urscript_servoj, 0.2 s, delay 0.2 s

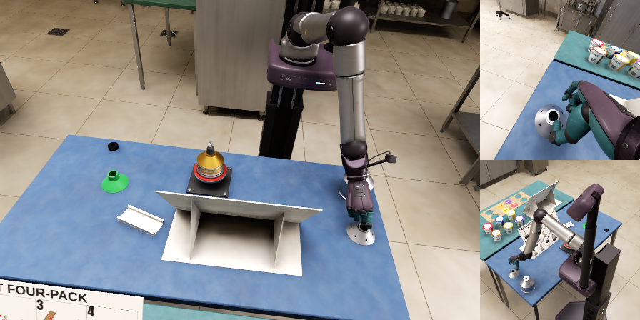R joints -12 68 15 97 16 -27 6, 562 256 79, 2 37 -93, 100 -7 -1, 29, tips 16 17 107, 16 77 108, 6 44 74, -10 40 66, -21 39 59. Torso joints 887. Base. Camera 1227 -146 893, -73 -2 -68, -9 99 7
servoj([-0.2103, 1.1791, 0.2612, 1.7004, 0.2863, -0.4762, 0.1109])
rq_move(179)
set_thumb([0.016, 0.017, 0.107])
set_index([0.016, 0.077, 0.108])
set_middle([0.006, 0.044, 0.074])
set_ring([-0.010, 0.040, 0.066])
set_little([-0.021, 0.039, 0.059])
set_torso([0.887])
set_base([0.000, 0.000, 0.0000])

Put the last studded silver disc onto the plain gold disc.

servoj([-0.2239, 1.2557, 0.2650, 1.6364, 0.2704, -0.4926, 0.1118])
rq_move(180)
set_thumb([0.015, 0.016, 0.107])
set_index([0.016, 0.078, 0.108])
set_middle([0.006, 0.044, 0.075])
set_ring([-0.010, 0.040, 0.065])
